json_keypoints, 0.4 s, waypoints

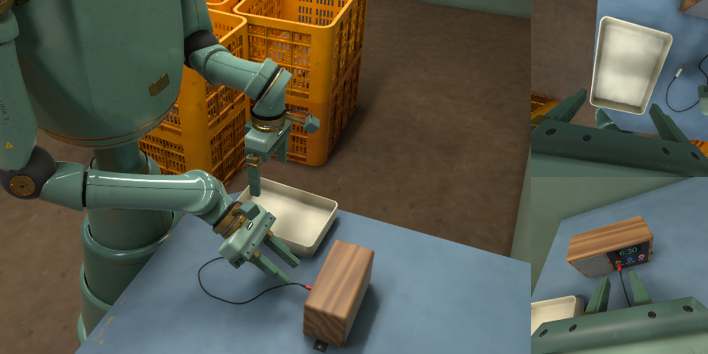R 471 -118 69, 81 3 -58, 2 -100 -3, 34. L 343 61 117, 0 0 -100, 0 -100 0, 110. Camera 776 -780 892, -36 68 -64, 89 46 -1
{"right": {"points": [373.3, -121.9, 138.3, 470.2, -90.8, 69.3, 471.4, -144.8, 67.8]}, "left": {"points": [343.0, 61.3, 237.4, 342.9, -3.7, 117.4, 342.9, 126.3, 117.4]}}

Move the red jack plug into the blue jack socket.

{"right": {"points": [373.8, -122.8, 135.4, 471.0, -91.3, 66.9, 473.6, -145.3, 67.1]}, "left": {"points": [343.0, 61.3, 237.3, 343.0, -3.7, 117.3, 342.9, 126.3, 117.3]}}
